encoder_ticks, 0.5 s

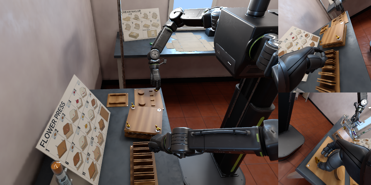R joints 73 63 -115 102 119 -35 -82, 380 -228 43, 0 0 -100, -5 100 0, 25, tips 13 21 105, 20 58 105, 5 58 106, -9 34 55, -18 33 50. L joints 90 74 -121 102 115 -30 -51, 454 309 123, 0 0 -100, -54 84 0, 0, tips 28 -66 79, 24 -93 101, 4 -33 54, -8 -32 50, -18 -31 46. Torso joints 763. Base. Camera 564 719 736, -6 -79 -61, -100 7 0
2878,2767,736,3210,3401,1650,1119,25,13,21,105,20,58,105,5,58,106,-9,34,55,-18,33,50,3077,2890,671,3213,3357,1704,1472,0,28,-66,79,24,-93,101,4,-33,54,-8,-32,50,-18,-31,46,763,0,0,2048

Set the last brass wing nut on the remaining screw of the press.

2842,2738,732,3165,3433,1677,1073,9,12,29,105,20,49,105,5,48,105,-9,34,55,-18,33,50,3076,2889,670,3213,3358,1706,1470,0,28,-66,79,24,-93,101,5,-33,54,-8,-31,50,-18,-31,47,764,0,0,2048
